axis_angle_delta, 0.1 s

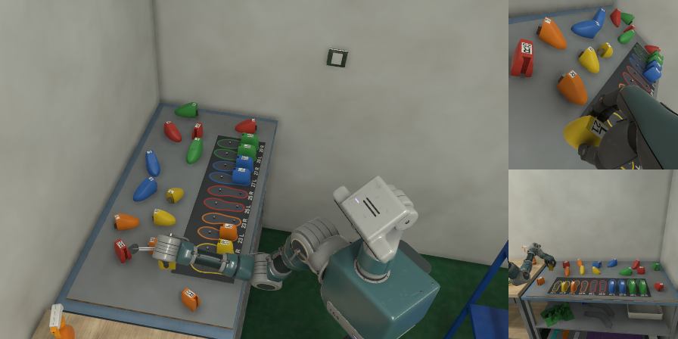R 271 -603 140, 0 -1 -100, -54 -84 0, 30, tips 15 25 124, 24 69 125, 5 70 125, -10 41 58, -21 39 53. Base. Camera 699 340 1519, -46 -57 -68, -81 58 7

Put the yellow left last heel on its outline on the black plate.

position: -0.9 0.3 0.5; rotation: 0.01 0.00 1.00 9.5; gripper: 1.5; thumb: 0.3 3.4 -1.3; index: -0.2 -1.8 -0.6; middle: 0.0 -1.8 -0.7; ring: 0.0 0.0 0.0; little: 0.0 0.0 -0.1
base: 0.0 0.0 0.0
